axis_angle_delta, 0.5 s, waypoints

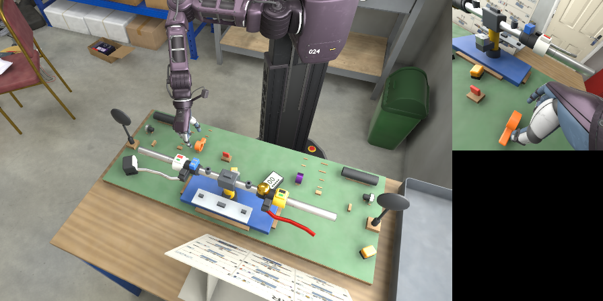R 276 -473 931, 3 30 -95, 85 -51 -14, 38, tips 13 6 105, 13 75 105, 5 37 63, -8 34 55, -18 32 50. Base. Camera 937 -409 1725, -59 4 -80, 13 99 -5

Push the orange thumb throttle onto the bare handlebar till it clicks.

position: 0.0 0.2 -1.4; rotation: -0.92 -0.25 -0.31 0.3; gripper: 2.8; thumb: 0.0 0.5 0.0; index: 0.0 -0.7 0.0; middle: 0.0 0.0 0.1; ring: 0.0 0.0 -0.1; little: 0.0 0.0 0.0
base: 0.0 0.0 0.0
